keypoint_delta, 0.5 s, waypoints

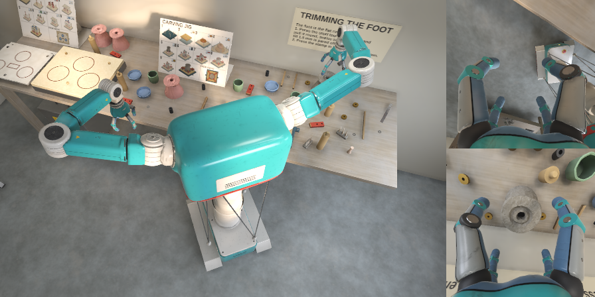R 568 1070 1141, 1 100 0, -59 0 81, 124, tips 0 -68 123, 69 0 123, 0 69 123, -68 0 123. L -448 1070 792, -1 100 0, 59 1 81, 90, tips 0 52 123, 51 0 123, 0 -52 123, -52 0 123. Base. Camera 1256, 0 86 52, 100 0 0

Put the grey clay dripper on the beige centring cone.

R499564502526501525473501475t500500501i499500500m500500500r500500500 L500500500503500503497500496t500500500i499500500m500501500r500500500 B500500500
